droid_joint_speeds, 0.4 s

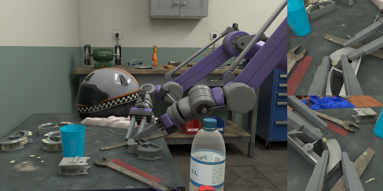R joints 6 65 120 62 74 90, 693 -50 36, 29 82 -50, 94 -33 0, 25. L joints -8 45 137 31 33 140, 673 5 63, 72 -40 -57, -48 -88 0, 22. Torso joints 292. Camera 719 830 347, -7 -98 -18, -100 7 1

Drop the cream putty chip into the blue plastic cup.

[0.00, 0.00, 0.00, 0.00, 0.00, 0.00, 1.00, -0.01, 0.12, 0.02, -0.01, 0.00, 0.01, 0.72, 0.000]
